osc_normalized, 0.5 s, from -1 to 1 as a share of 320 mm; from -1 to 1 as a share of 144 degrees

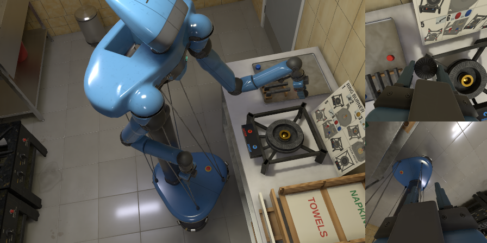R 195 -216 109, 0 0 -100, 0 -100 0, 44. L 551 459 214, 33 7 -94, 21 -98 0, 57. Base. Camera 661 -753 1716, -35 43 -83, 87 47 -12

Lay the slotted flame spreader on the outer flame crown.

[0.000, -0.002, 0.000, 0.000, 0.000, 0.000, 0.06, 0.001, -0.001, 0.000, 0.000, 0.000, 0.000, 0.00, 0.225, -0.249, 0.035]
